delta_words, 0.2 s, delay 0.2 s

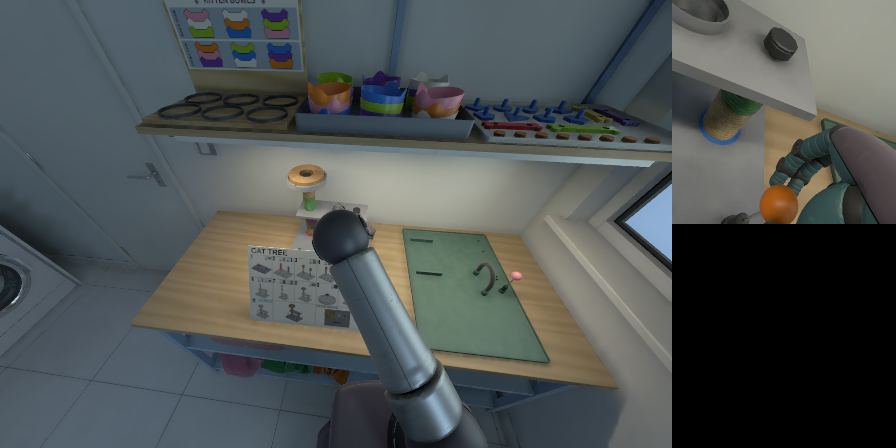R 103 717 645, 0 100 1, 53 -1 85, 26, tips 14 27 124, 24 68 125, 6 68 125, -10 43 56, -22 42 51. Base. Camera 864, 0 69 73, 100 0 0

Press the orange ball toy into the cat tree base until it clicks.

R left 1 down 5 close 15t503530488i498484494m499484494r500500500l501499501 B500500500
